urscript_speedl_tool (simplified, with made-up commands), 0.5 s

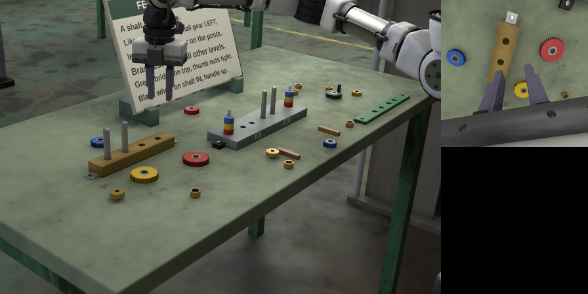R -118 445 1257, 1 100 0, 99 -1 -17, 29. Base. Camera 1411, 2 41 91, 100 -4 0

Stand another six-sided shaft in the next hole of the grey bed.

speedl(in_tool([-0.117, -0.112, 0.015, -0.01, -0.02, 0.02]), a=5)
rq_move(187)
set_base([0.000, 0.000, 0.000])
